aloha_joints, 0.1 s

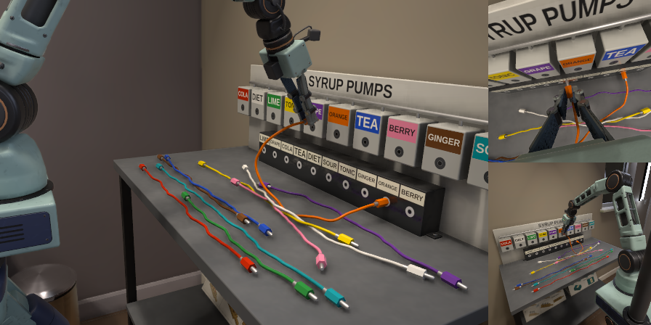R joints 19 23 20 94 -5 34 -5, 665 -16 1065, 50 6 -87, 10 -100 -1, 14. Torso joints 336. Base. Camera 60 -817 1221, 46 85 -27, 88 -47 2
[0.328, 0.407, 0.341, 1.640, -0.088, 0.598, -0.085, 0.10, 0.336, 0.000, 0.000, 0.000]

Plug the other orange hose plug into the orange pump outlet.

[0.291, 0.437, 0.273, 1.638, -0.133, 0.554, 0.011, 0.00, 0.336, 0.000, 0.000, 0.000]
